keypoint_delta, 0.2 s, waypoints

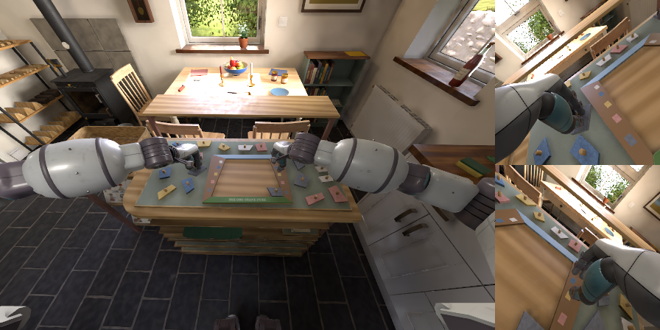R 144 580 513, 0 100 6, -16 -5 99, 27, tips 22 34 153, 34 81 154, 9 82 154. L -238 573 490, 2 100 7, -16 7 -98, 0, tips 22 -47 153, 34 -66 155, 9 -69 154. Base. Head 0 49. Camera 663, 0 75 66, 100 0 0

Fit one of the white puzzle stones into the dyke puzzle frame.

R508501560498501498502499507t500500500i500500500m500500500 L538501471500500495496500505t501494498i499503499m500502499 B500500500 E500499
